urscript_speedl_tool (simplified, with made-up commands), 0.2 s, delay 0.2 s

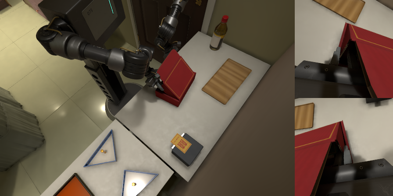R 4 909 529, 51 80 -32, -56 2 -83, 3. L 121 909 721, 53 79 -30, -47 -3 -88, 22. Base. Camera 1005, -9 89 45, 99 10 0

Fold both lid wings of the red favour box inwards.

right: speedl(in_tool([0.000, 0.000, 0.000, 0.00, 0.00, 0.00]), a=5)
right: rq_move(246)
left: speedl(in_tool([-0.037, -0.002, -0.144, -0.03, -0.03, -0.02]), a=5)
left: rq_move(203)
set_base([0.000, 0.000, 0.00])
